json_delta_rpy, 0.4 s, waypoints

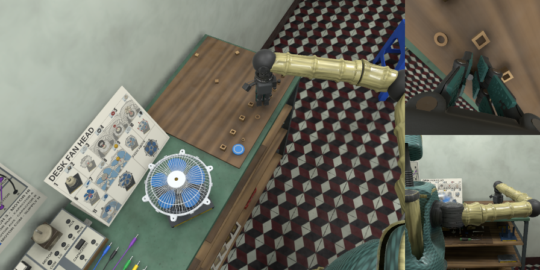R 757 -424 41, 0 -1 -100, 75 -66 0, 12. Base. Camera 247 274 1201, 43 -30 -85, -71 -70 -11

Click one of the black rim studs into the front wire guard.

{"arm": {"position": {"x": -7.1, "y": 18.0, "z": 22.7}, "rotation": {"roll": 0.1, "pitch": -0.1, "yaw": 5.1}, "grip": 0.00}}
